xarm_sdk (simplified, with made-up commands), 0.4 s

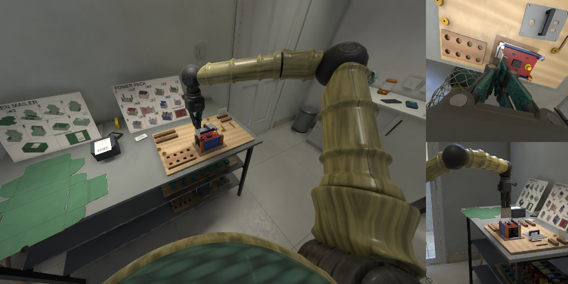R 732 -112 197, 0 0 -100, 22 -98 0, 2. Camera 130 -24 619, 71 -21 -67, -28 -96 0
arm.set_servo_cartesian([731.8, -111.9, 196.5, 179.8, 0.0, 12.5])
arm.set_gripper_position(15)

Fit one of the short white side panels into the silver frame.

arm.set_servo_cartesian([731.5, -111.8, 182.3, 179.8, 0.0, 12.6])
arm.set_gripper_position(0)
